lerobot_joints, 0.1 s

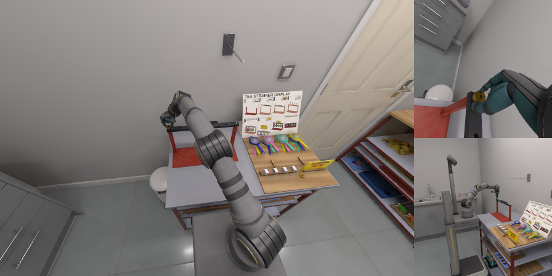R joints -31 46 -20 57 46 54 -57, 596 277 1047, 1 1 -100, 54 84 1, 14, tips 12 20 105, 13 57 106, 5 38 59. Torso joints 581. Base. Head -8 47. Camera 19 148 1553, 67 -9 -73, -14 -99 0
{"j1.pos": -30.8, "j2.pos": 46.3, "j3.pos": -20.4, "j4.pos": 56.7, "j5.pos": 46.1, "j6.pos": 54.2, "j7.pos": -56.7, "grip.pos": 17, "thumb_x.pos": 12.1, "thumb_y.pos": 20.5, "thumb_z.pos": 105.0, "index_x.pos": 12.7, "index_y.pos": 56.7, "index_z.pos": 105.7, "middle_x.pos": 5.4, "middle_y.pos": 37.6, "middle_z.pos": 59.0, "t1.pos": 581.4, "forward.pos": 0.0, "left.pos": 0.0, "turn_left.pos": 0.0, "pan.pos": -8.0, "tilt.pos": 47.1}

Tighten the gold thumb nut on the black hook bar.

{"j1.pos": -30.8, "j2.pos": 46.2, "j3.pos": -20.3, "j4.pos": 57.0, "j5.pos": 46.2, "j6.pos": 54.0, "j7.pos": -56.8, "grip.pos": 22, "thumb_x.pos": 6.1, "thumb_y.pos": 18.5, "thumb_z.pos": 105.0, "index_x.pos": 18.7, "index_y.pos": 58.7, "index_z.pos": 105.8, "middle_x.pos": 5.4, "middle_y.pos": 37.5, "middle_z.pos": 58.1, "t1.pos": 581.3, "forward.pos": 0.0, "left.pos": 0.0, "turn_left.pos": 0.0, "pan.pos": -8.0, "tilt.pos": 47.1}
